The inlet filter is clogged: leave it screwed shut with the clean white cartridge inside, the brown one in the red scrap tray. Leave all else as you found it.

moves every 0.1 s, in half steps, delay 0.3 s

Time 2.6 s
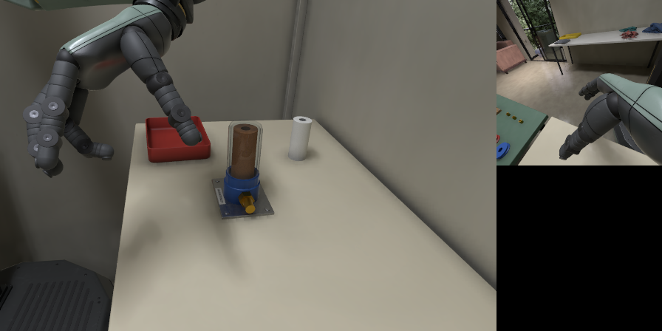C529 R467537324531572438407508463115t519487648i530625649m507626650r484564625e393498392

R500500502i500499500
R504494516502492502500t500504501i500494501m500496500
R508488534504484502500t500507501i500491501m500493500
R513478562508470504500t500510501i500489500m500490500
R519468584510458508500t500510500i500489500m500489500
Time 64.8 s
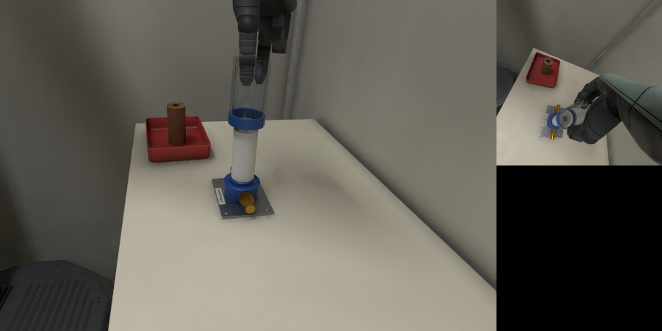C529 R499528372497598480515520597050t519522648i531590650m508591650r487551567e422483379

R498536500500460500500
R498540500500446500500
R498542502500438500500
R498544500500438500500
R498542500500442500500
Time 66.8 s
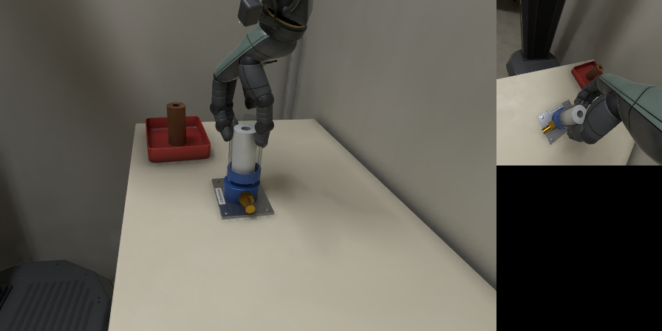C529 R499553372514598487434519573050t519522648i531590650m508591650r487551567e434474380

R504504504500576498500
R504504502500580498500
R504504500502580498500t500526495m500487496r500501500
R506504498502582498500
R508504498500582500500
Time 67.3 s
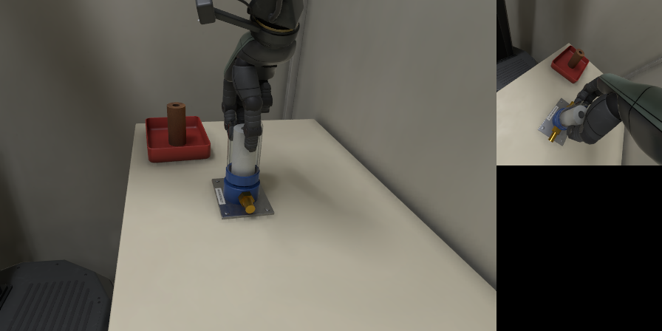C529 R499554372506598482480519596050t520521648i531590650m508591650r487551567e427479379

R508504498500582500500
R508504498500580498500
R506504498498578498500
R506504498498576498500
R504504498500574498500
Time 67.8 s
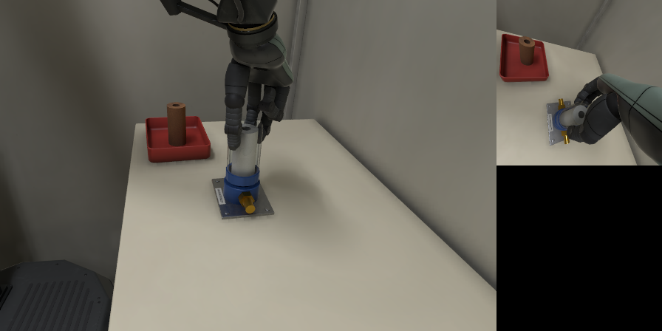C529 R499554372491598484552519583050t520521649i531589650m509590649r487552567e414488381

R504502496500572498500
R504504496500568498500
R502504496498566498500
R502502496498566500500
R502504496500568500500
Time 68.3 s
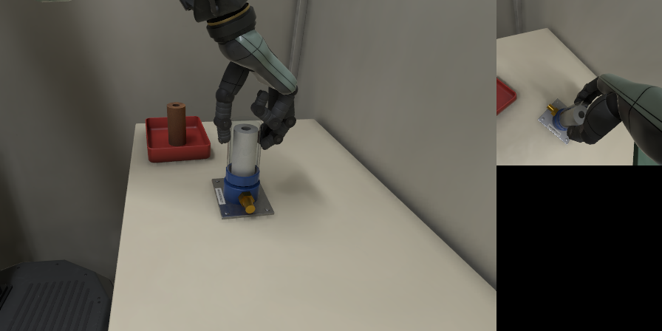C529 R500554372482598493594519530050t519520649i531589650m509590649r487552567e402494386

R500504496500568500500
R500502496498566500500
R500504496498566500500
R498504496498566500500
R498502496498568500500
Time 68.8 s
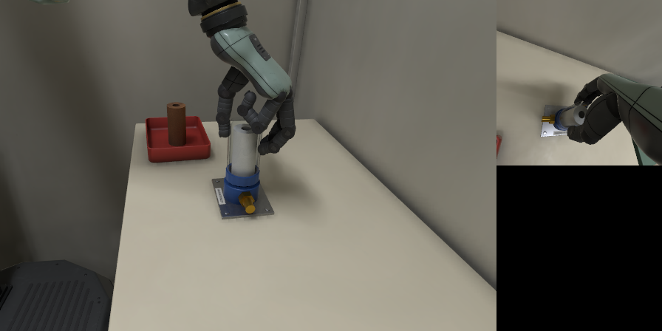C529 R500554372481598505593519469050t519520649i531589650m509590649r487552567e397496391

R496504496500568500500t503527495i498488498
R496504496500570500500
R496504498498574502500
R496504498498578502500
R494504500500578502500
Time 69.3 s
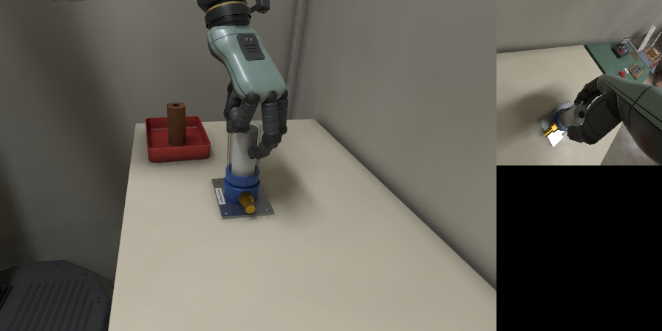C529 R500554371488598515556519420050t519520649i531589650m509590649r487552567e400496394

R494504500500580502500
R494502500500580502500
R494500502500580500500
R494498502500582500500
R494494502502578500500
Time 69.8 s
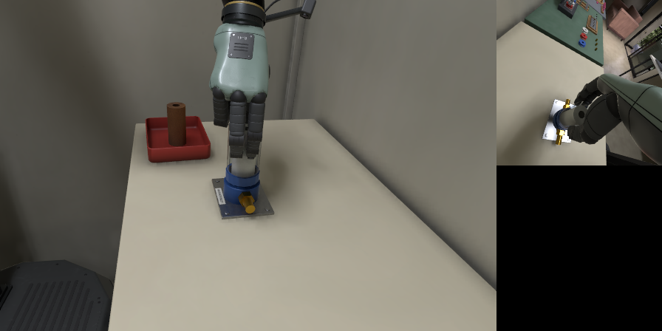C529 R499554371501598519487519403050t519521649i531589650m509590649r487552567e411491395

R496492502502574500500
R496490502500562498500
R498490502500544498500
R498490502502524500500
R498490500502510500500
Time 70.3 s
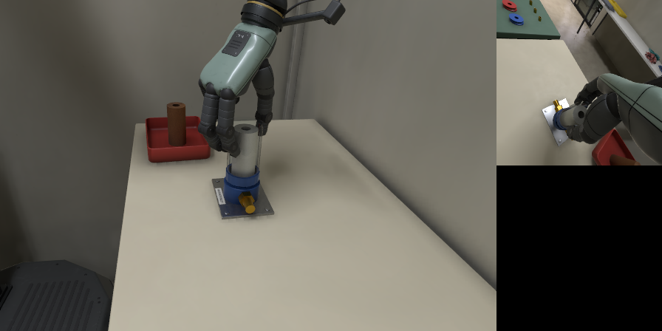C529 R499554371515598513425520437050t520521649i531590650m509591650r487552567e424483393

hold
hold
R498492500500498498500t501520496i499490498m500490497
R498496500500496498500t500507499i500497499m500497499
R498498500t500499500i500501500m500501500
R498500500500494500500
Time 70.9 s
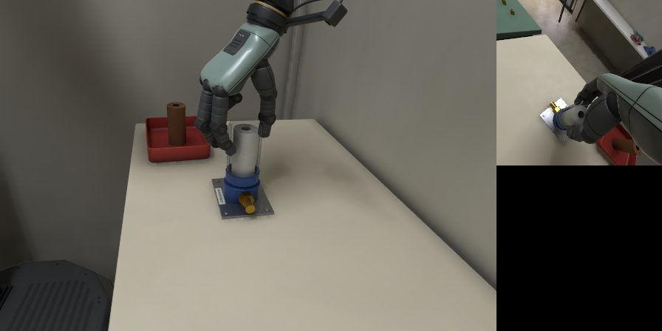C529 R499554371517598511416520450050t520521649i531590650m509591650r487552567e428480392

R500500500500484500500t499500500i500501500m500501500
R500500500500474500500t499500500m500501500
R502500498500454498500t499498500i500503500m500503500
R502500498500434498500t499494500i500507500m500507500r500499503
R502500498500424500500t499493500i499507500m500507500r500499506
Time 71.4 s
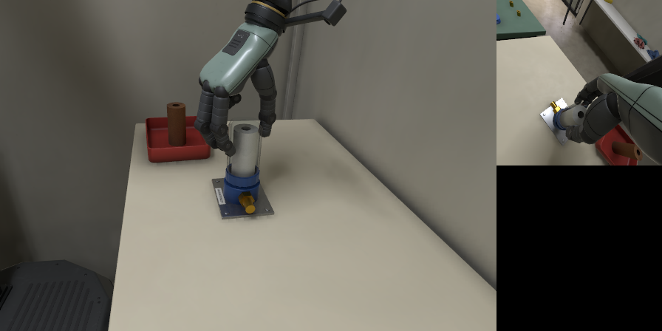C529 R499554371516598512419520444054t521518649i531592650m509592650r487552567e427481392

R502502498500420500500t499496500m500504500r500499506
R504502500500420500500i500501500r500499507
R504502500500420498500r500499506
R504500500500422498500r500498505
R502500500500424498500
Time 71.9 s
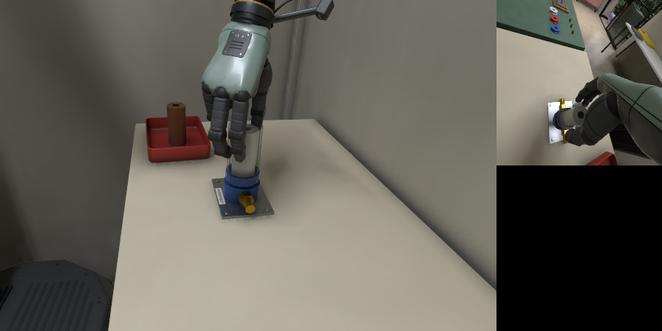C529 R499554371507598520466521408068t519512649i530599650m509600650r487551573e416488394

R502500502500426498500
R502502502500426498500r500500501
R502502502500428498500
R502500502500432498500
R502500502502434500500
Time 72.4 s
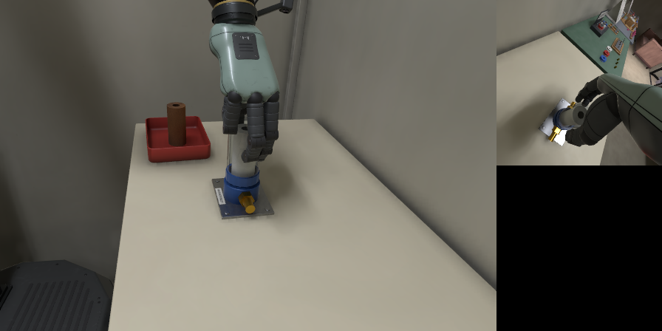C529 R500554371491598519537521410068t519512649i531599650m509600650r487548579e404494394

R502500502502434500500
R502500502500434498500
R502500502500436498500
R500500504502436500500
R500500504502434500500
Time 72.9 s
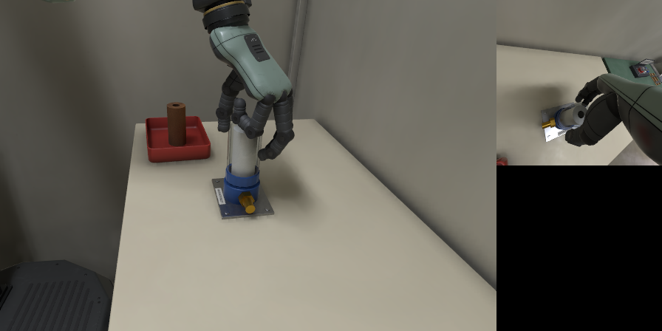C529 R500554371481598510585521452068t519512649i531599650m509600650r487549580e398496392

R500500502502434500500
R500500502500434500500
R500500502500432500500
R498500504502430500500
R496500504502428500500
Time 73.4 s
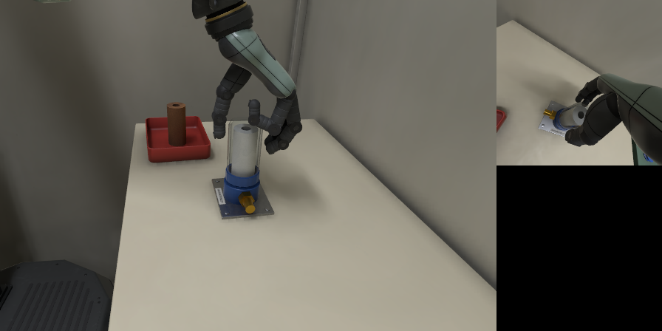C529 R500554372479598497597521512068t519512649i531599650m509600650r487549580e400495388

R496500502500426502500
R498500502500424502500
R498500502500422500500
R496500502500420500500
R496498502500418502500
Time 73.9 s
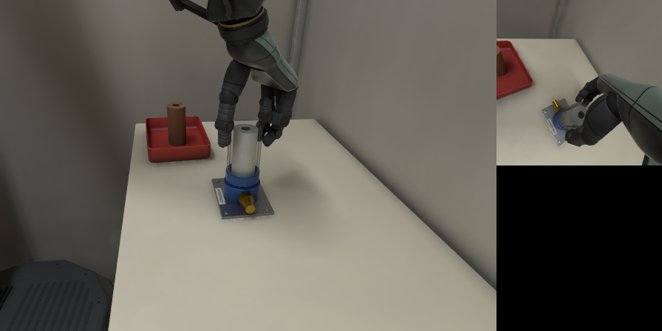C529 R500554372486598485568521570068t519512649i531599650m509600650r487549580e409491383

R496498500500418502500
R496500500500420502500
R496500500500420502500
R496498498500422502500
R496498498500430502500
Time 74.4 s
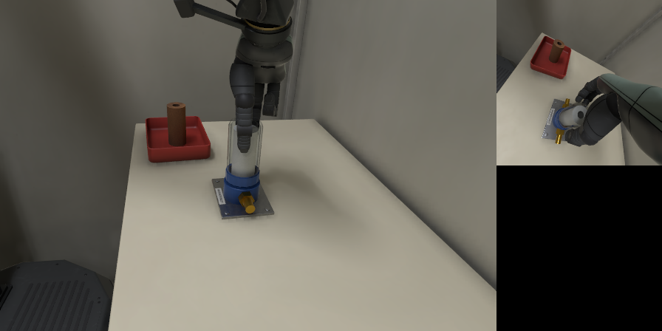C529 R499554372501598479499521598068t519512649i531599650m509600650r487549580e423482380

R498500500500448500500
R500500500498468500500
R500500500498486502500
hold
R500500500500500500500
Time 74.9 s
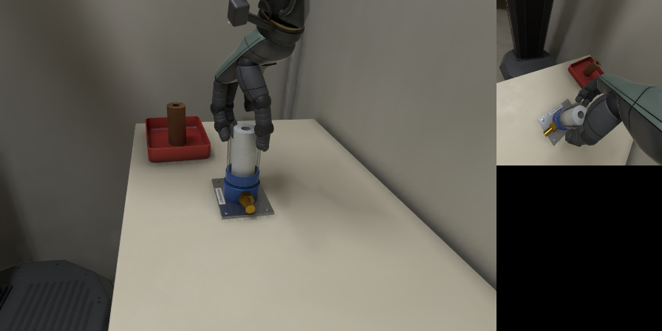C529 R499554372514598485439521576068t519512649i531599650m509600650r487549580e432475381

hold
hold
R498500500500502500500t500501500i500498500m500498500
R498500500500504500500t500504500i500495500m500495500
hold
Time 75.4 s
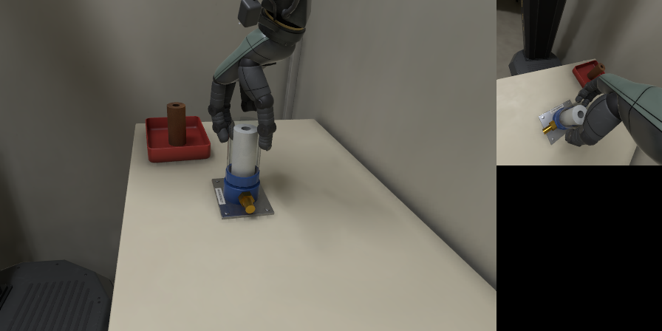C529 R499554372514598485434521572068t519512649i531599650m509600650r487549580e433474381

R500500500500502500500t500504500i500495500m500495500
R500500500500504500500t500504500i500495500m500495500
R500498500500506500500t500504500i500494500m500495500
R502498500500514500500t500504500i500494500m500495500
R502500500500526500500t500499500i500499500m500495500
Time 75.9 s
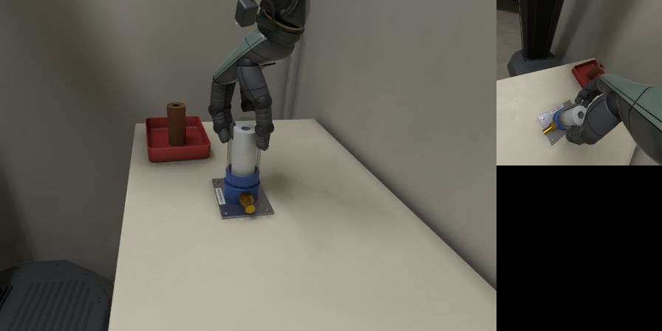C529 R499554372514598485435521573059t519516649i531594650m509595650r487549580e433475381

R502500500500546500500t501504499i499497499m500498499
R504500500500566500500t502511499i499494499m499496499r500500497
R504500500500576500500t502518497i499491498m499493498r500500496
R504500500500580498500t502519497i499490498m499492498
R504500500500582498500t502519497i499488498m500490498r500500497
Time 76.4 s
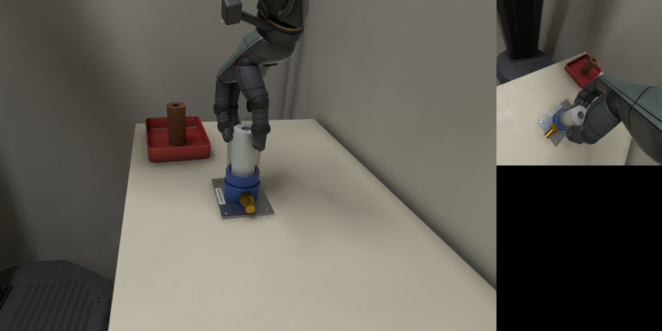C529 R499554372510598482453521586054t519517649i531591650m509590650r487549580e431476380

R504500500500582498500r500500497
R504500500500582498500r500500497
R504500498498580500500r500500497
R502500498498578500500r500501497
R502500498498576498500
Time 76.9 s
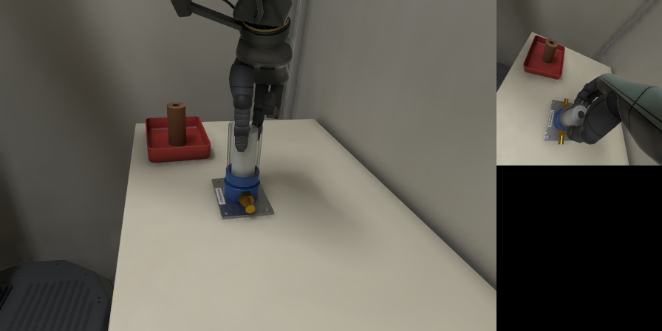C529 R499554372494598480525521595051t519520649i531590650m508590650r487549575e419485380

R502500498498574498500t501519497r500501497
R502500498500574500500
R502500496500572500500
R500500496498568500500r500501498
R500500498498566500500
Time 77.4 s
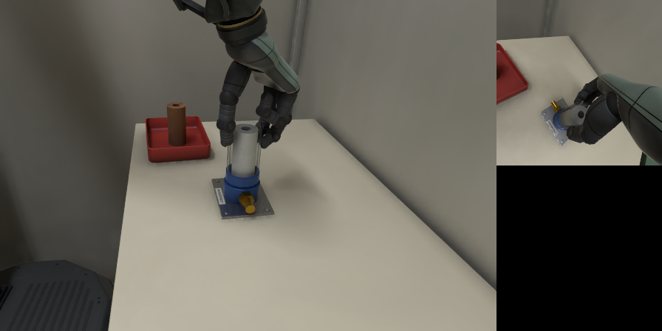C529 R500554372483598489583521552051t519519649i531589650m508589650r487550570e406492384

R500500498498566500500
R500500498498566502500
R500500498500568502500
R498500498500568500500
R498500498498566500500
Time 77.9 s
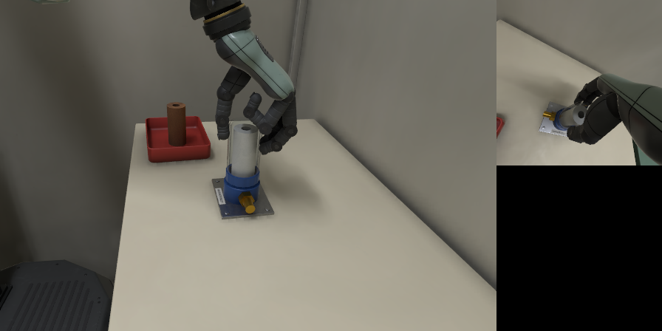C529 R500554371480598502597520490051t519519649i531589650m508589650r487551567e398496389

R498500498500566502500
R498500498500566502500
R498500498500568502500
R496500498500570502500
R496500500500572502500
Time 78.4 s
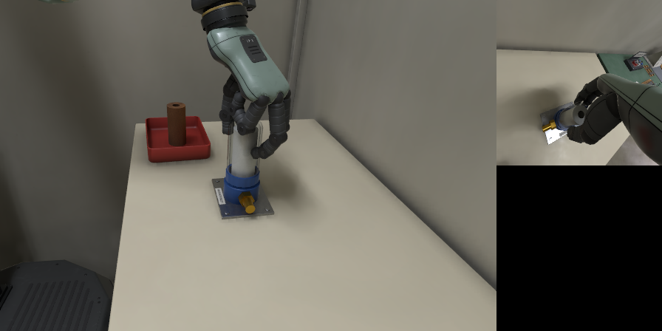C529 R500554371486598514572520434051t518519649i531589650m508589650r487551567e398496393

R498500500500574502500
R496500500502576502500
R496500500502578502500t503519497i498490498r500501500
R496500502500580502500
R496500502500582502500
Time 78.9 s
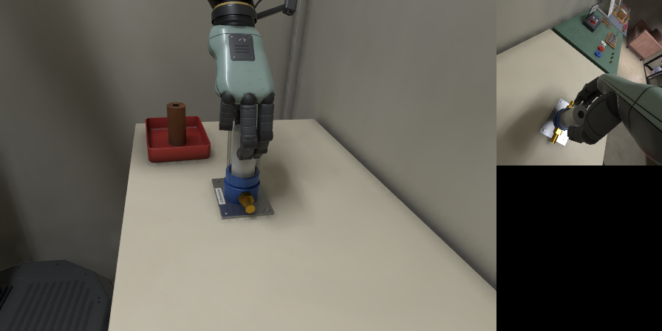C529 R499554371498598520514520403051t518519649i531589650m508589650r487551567e406493395

R498500502502580502500
R498500504502578502500
R498500504502568500500
R500500502502550500500
R500500502502532502500
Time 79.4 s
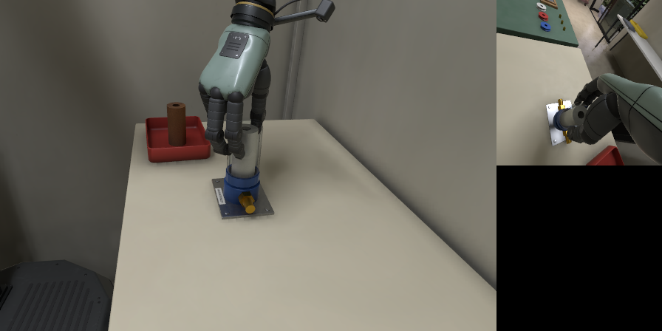C529 R499554371513598516443520420051t519519649i531589650m508589650r487552567e420486394

hold
hold
Rt502517498i499490499m500492498
R500500500502498498500t501508499i500496499m500496499
R500500500502496498500t500499500i500501500m500501500
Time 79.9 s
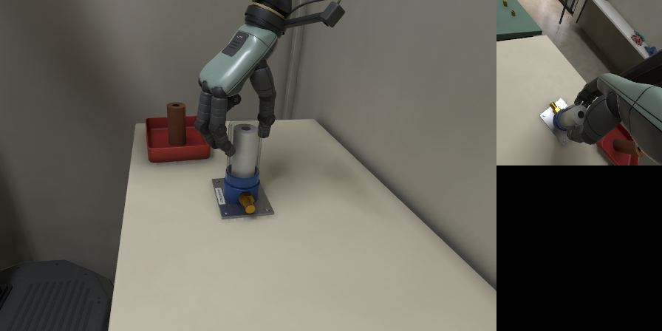C529 R499554371517598510416520450051t519519649i531589650m508589650r487552567e428480392

R502498500500494500500
R502498500500486500500m500501500
R502500498500474500500t499500500i500501500m500501500
R502500498500454500500t500498500i500501500m500502500
R502500498500434500500t500494500i500506500m500507500r500499502
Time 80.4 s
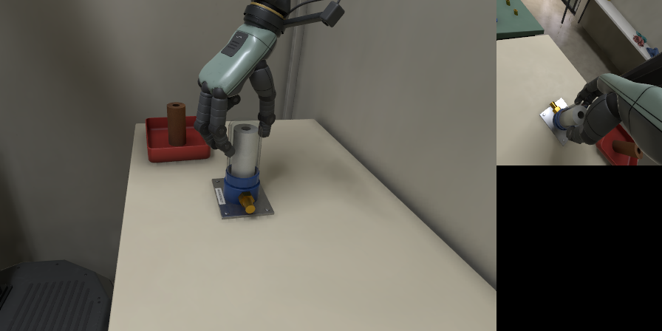C529 R499554371517598511417520447054t519517649i531591650m508590650r487552567e427481392

R502500498500424498500i500507500m500510500r500498506
R502502498500420498500t500497500m500507500r500497508
R504502500500420500500m500502500r500498508
R504500500500420500500r500499506
R504500500500422498500r500500504
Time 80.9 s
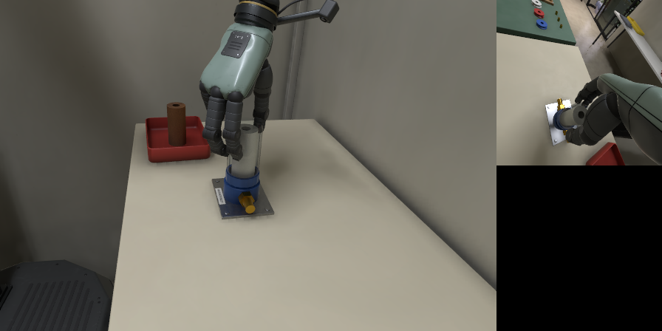C529 R499554371510598518452521415064t519513649i531596650m508597650r487551570e419487394

R502502502500424498500
R502500502500426498500
R502500500500428498500r500500501
R502500502500430498500
R502502502500430498500
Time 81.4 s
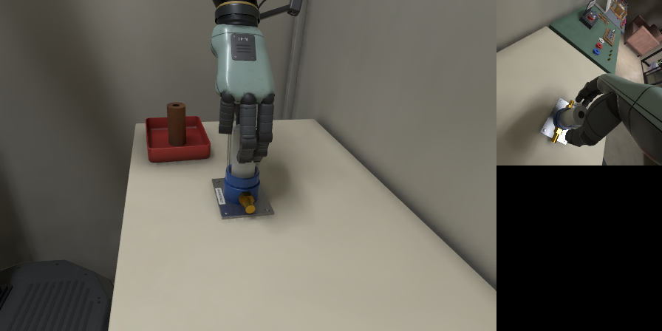C529 R500554371494598520524521405067t519513649i531599650m508600650r487549579e406493394

R502502502500432500500
R502500502502434500500
R502500504502436498500
R502500502502436498500
R500500502502436500500
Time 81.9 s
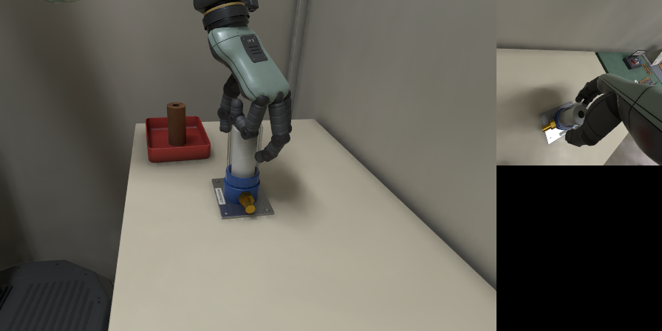C529 R500554371483598511578521442067t519513649i531599650m508600650r487549580e398496392

R500500504500436500500
R500500504500434500500
R500500504502434500500
R498500502502432500500
R498500502500430500500
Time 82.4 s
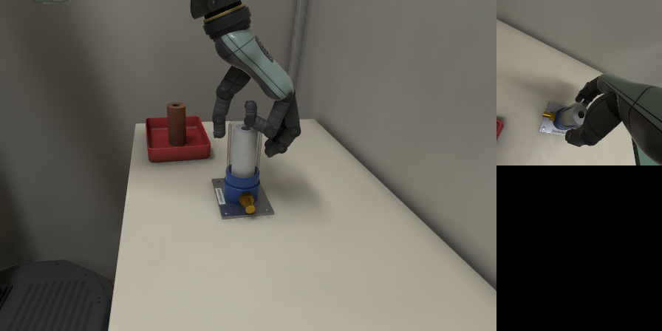C529 R500554371479598500598521499067t519513649i531599650m508600650r487549580e399495389

R498500502500428500500
R498500502502426502500
R498500502500424502500
R496500502500422500500
R496498502502420500500
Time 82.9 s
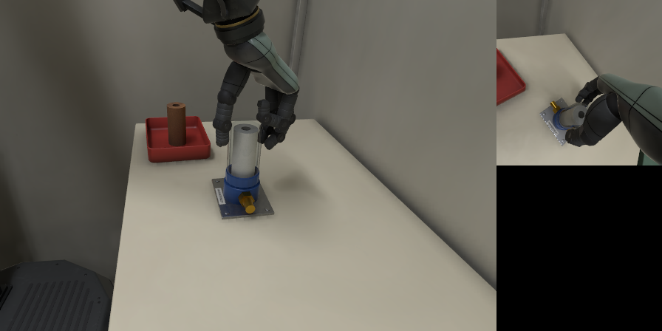C529 R500554372484598487577521560067t519513649i531599650m508600650r487549580e407492384

R496498500500418502500
R496498500500418502500
R496500502500420502500
R496500500500420502500
R496498498500422502500
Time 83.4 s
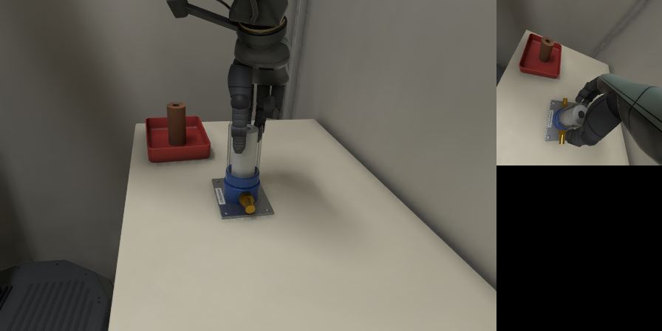C529 R499554372498598479515521597067t519513649i531599650m508600650r487549580e420484380

R496498498500430500500
R498500500498448500500
R498500500498468502500
R500498500500486502500
hold
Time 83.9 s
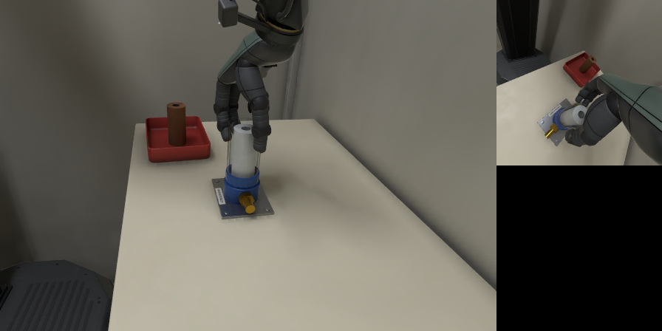C529 R499554372512598484445520581067t519513649i531599650m508600650r487549580e431476380

hold
Rt500502500i500498500m500498500
R500500500498502500500t500505500i500495500m500495500
R500500500498504500500m500495500
R500500500500504500500t500504500i500495500m500495500
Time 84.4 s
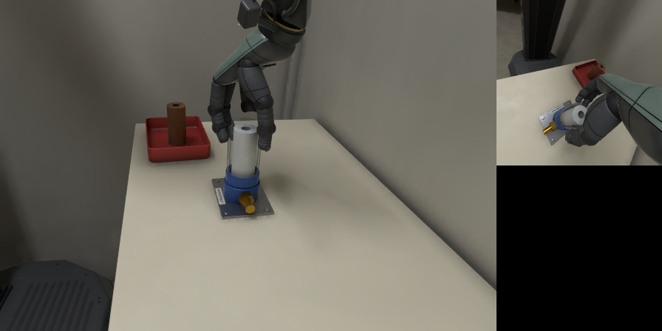C529 R499554372514598485434520572067t519513649i531599650m508600650r487549580e434474381

R500500500t500504500i500495500m500494500
R500500500500506500500t500504500i500495500m500494500
R500500500500514500500t500504500i500495500m500494500
R500500500500526500500i500498499m500498499
R502500502500548498500t501510498i499496499m500496498r500500497
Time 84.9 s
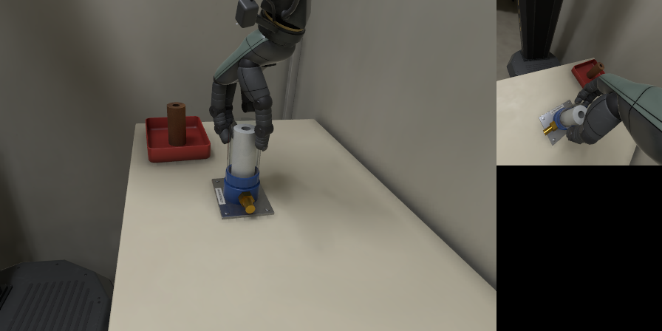C529 R499554372513598484436521574054t519518649i531592650m508592650r487549580e433474381

R504500502500566498500t503517497i499493498m500493497r500500496
R504500500500576500500t502518497i499492499m500492498
R504500500500580500500t502519497i499490499m500491498r500500497
R504500500500580498500m500490498r500500497
R504500500500580498500r500500497
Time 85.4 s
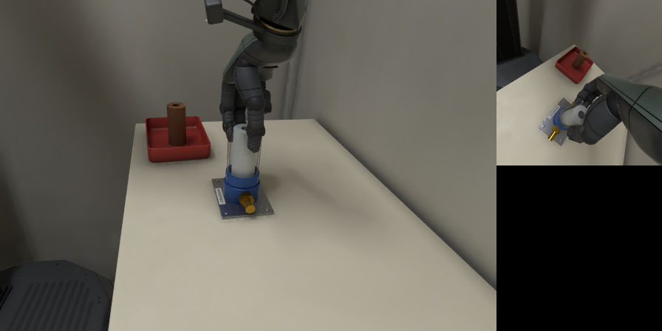C529 R499554372506598480472521594051t519520648i531590649m508590649r487549577e429478380

R504500500500580498500r500500497
R504500498500580498500r500501497
R502500498498580500500
R502500498498578500500r500501497
R502500498498574500500
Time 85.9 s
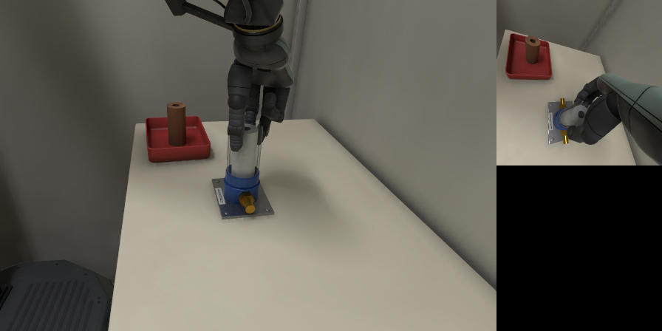C529 R500554372490598482546520586050t519520648i531589650m508589650r487549572e416487380

R502500498498572500500
R502500498498570500500r500501498
R502500498500568500500
R500500498500568500500
R500500498498566500500
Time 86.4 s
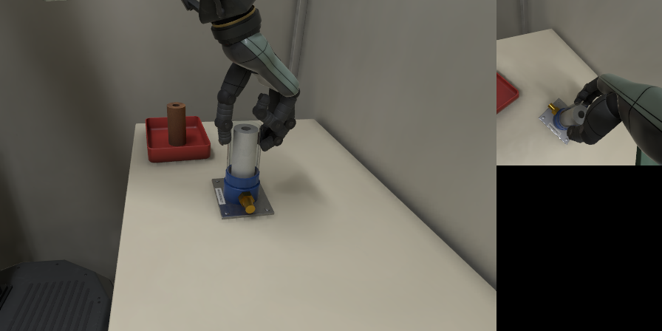C529 R500554371480598493592521534050t519520648i531589650m508589650r487550569e404493385

R500500498498564502500
R500500498498564502500
R500500498498564502500
R498500498498566502500
R498500498500566502500
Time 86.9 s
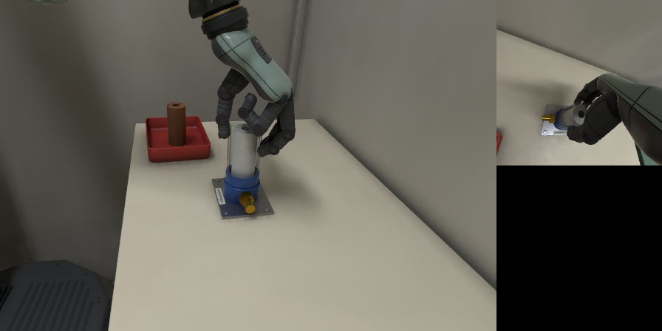C529 R500554371480598507594521472050t519520648i531589650m508589650r487551567e398496390

R498500498500566502500
R498500498500568502500
R498500498500572502500t503518497r500501500
R498500500500572502500
R498500500500574502500
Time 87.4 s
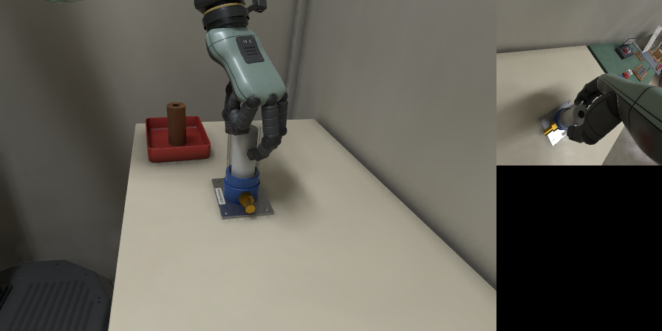C529 R499554371488598517559521422050t519520648i531589650m508589650r487551567e399496393

R498500500500576504500
R498500500502578504500
R498500502502580502500
R498500502500580502500
R498500502502580502500
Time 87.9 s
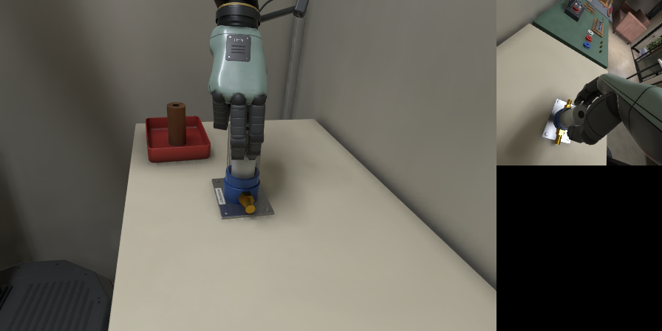C529 R499554371502598520494521402050t519520648i531589650m508589650r487552567e408492395

R498502502502578502500
R498502502502572502500
R500500502502552502500t504519497m500492498
R500500500504532502500
R500502500504516502500
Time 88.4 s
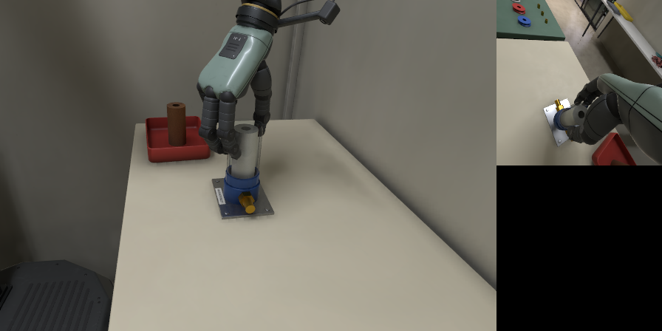C529 R499555371516598513429521433050t519520648i531589650m508589650r487552567e422484394

hold
hold
R500500500500498500500t503513499i499494499m500494499
R500500500500496500500t501504500i500498500m500498500
Rt499500500i500501500m500501500
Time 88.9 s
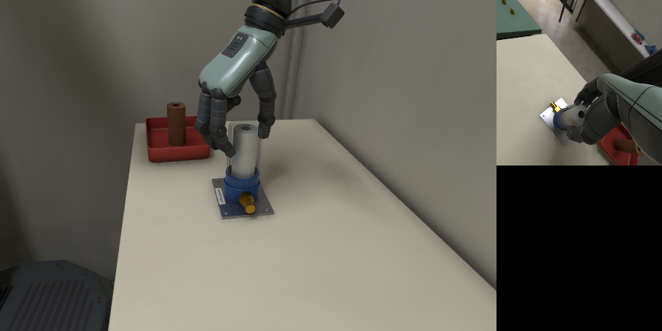C529 R499555371518598510416521450050t519520648i531589650m508589650r487552567e428480392

R502500498502496500500t499499500
R502500498502486500500i500501500m500501500
R502500498500474500500t500499500i500501500m500501500
R502500500500454498500t500497500i500503500m500503500
R502500498500434498500t500493500i500507500m500508500r500498504
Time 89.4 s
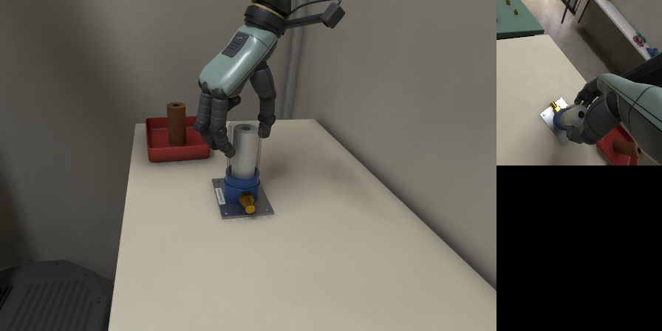C529 R499554371517598511418520447054t519518649i531591650m508591650r487552567e427481392

R502500498500424500500t500495500i500507500m500509500r500497507
R502500498500422500500t500498500m500505500r500497508
R502502500500420498500r500499507
R504502500498420498500r500500505
R504500500498422498500
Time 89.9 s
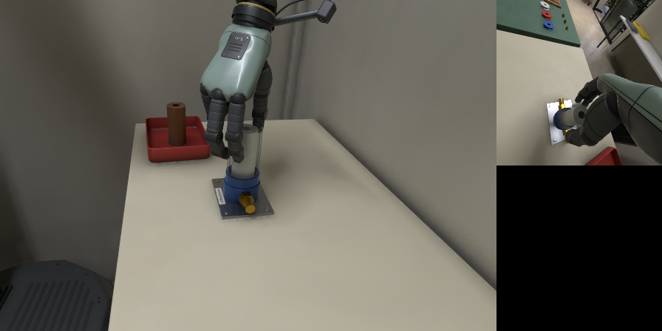C529 R499554371508598519458521412067t519512649i531598650m508600650r487549572e419486394

R504500502500424500500r500500502
R502502502500426500500i499500500
R502500500500428498500
R502500502502430498500
R502500502502432498500
